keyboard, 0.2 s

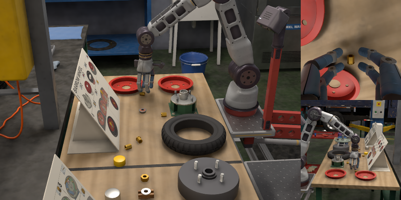R -30 822 1714, 0 100 0, -27 0 -96, 31, tips 18 -24 146, 18 23 147, -18 23 147, -18 -23 147. Base. Camera 866, 0 46 89, 100 1 0

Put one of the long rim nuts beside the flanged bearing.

> d2 f12
